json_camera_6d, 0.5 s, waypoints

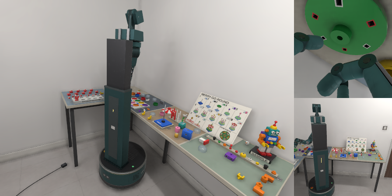R -359 -154 2032, -37 69 62, -68 25 -69, 50, tips 0 -40 146, -19 -11 99, -33 19 153. Base. Camera 1391, 9 -94 -32
{"arm": {"position": [-0.359, -0.154, 2.032], "rotation": [0.629, 0.682, -0.374, -0.683, 0.254, -0.685], "gripper": 0.050, "thumb": [0.000, -0.040, 0.146], "index": [-0.019, -0.011, 0.099], "middle": [-0.033, 0.019, 0.153]}, "base": [0.000, 0.000, 0.000]}

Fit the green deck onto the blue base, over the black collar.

{"arm": {"position": [-0.360, -0.146, 2.037], "rotation": [0.481, 0.710, -0.514, -0.832, 0.185, -0.523], "gripper": 0.051, "thumb": [0.000, -0.042, 0.147], "index": [-0.019, -0.011, 0.099], "middle": [-0.033, 0.019, 0.153]}, "base": [0.001, 0.000, 0.000]}
